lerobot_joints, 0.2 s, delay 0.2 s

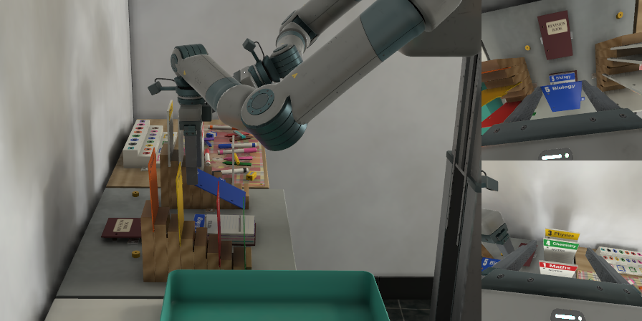R joints 39 45 -83 131 -18 -84 87, 570 -191 261, 88 0 -47, -1 -100 0, 128. L joints 48 11 -64 89 48 -102 62, 566 5 166, -2 1 -100, -3 -100 -1, 104. Torso joints 902. Base. Camera 477 1567 760, -1 -94 -34, -100 1 1
{"right_j1.pos": 38.8, "right_j2.pos": 45.3, "right_j3.pos": -83.0, "right_j4.pos": 131.0, "right_j5.pos": -18.3, "right_j6.pos": -84.4, "right_j7.pos": 87.1, "right_grip.pos": 100, "left_j1.pos": 47.9, "left_j2.pos": 11.1, "left_j3.pos": -63.9, "left_j4.pos": 88.6, "left_j5.pos": 48.3, "left_j6.pos": -101.9, "left_j7.pos": 61.9, "left_grip.pos": 81, "t1.pos": 901.9, "forward.pos": 0.0, "left.pos": 0.0, "turn_left.pos": 0.0}

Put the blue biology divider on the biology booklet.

{"right_j1.pos": 38.8, "right_j2.pos": 45.3, "right_j3.pos": -83.0, "right_j4.pos": 130.9, "right_j5.pos": -18.5, "right_j6.pos": -84.4, "right_j7.pos": 87.1, "right_grip.pos": 100, "left_j1.pos": 49.7, "left_j2.pos": 3.3, "left_j3.pos": -61.9, "left_j4.pos": 60.8, "left_j5.pos": 59.4, "left_j6.pos": -103.0, "left_j7.pos": 47.3, "left_grip.pos": 75, "t1.pos": 901.9, "forward.pos": 0.0, "left.pos": 0.0, "turn_left.pos": 0.0}
